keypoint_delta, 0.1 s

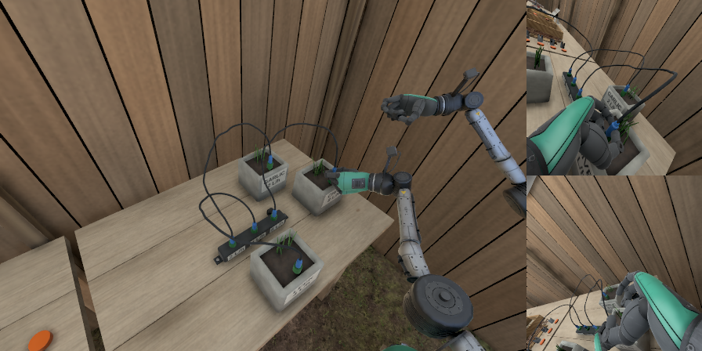R 409 354 639, -79 34 -51, -54 -1 84, 24, tips 16 19 106, 16 74 108, 6 44 75, -10 40 66, -21 39 59. L 269 555 603, -33 45 83, 93 1 36, 0, tips 19 -35 105, 19 -57 107, 6 -44 63, -10 -42 56, -22 -41 51. Base. Camera 722, 4 70 71, 100 -5 0

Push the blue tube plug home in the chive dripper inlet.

R500500500502500496497500504t500499500i500500500m500500500r500500499l500500500 L501505501496503496505504499t501481489i504519486m500499499r500500500l500500500 B500500500
